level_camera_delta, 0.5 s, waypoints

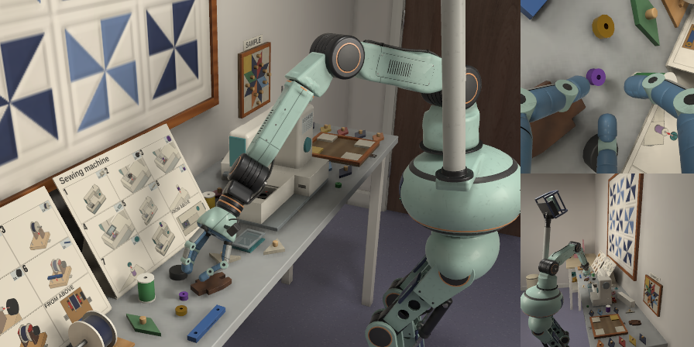R -146 757 1223, -48 71 -51, -88 -38 30, 35, tips 0 -25 147, 22 12 147, -22 13 147. Base. Camera 817, 0 39 92, 100 0 0

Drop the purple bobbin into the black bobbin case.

R475538474497505498499t500500500i500500500m500500500 B500500500
